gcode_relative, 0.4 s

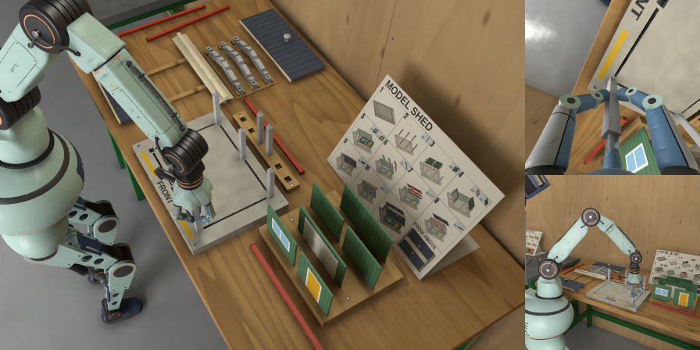R 286 -396 79, 1 0 -100, 100 6 1, 12, tips 0 -14 146, 12 7 146, -12 7 146. Base. Camera 107 -1098 1218, 27 53 -81, 89 -45 0

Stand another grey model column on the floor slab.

G91 G1 X-0.1 Y-0.1 Z-7.6 A0.0 B0.0 C0.0 S14.5
M100 (thumb) 0.0 -12.0 4.8
M100 (index) 15.2 7.0 7.2
M100 (middle) -15.2 7.0 7.3
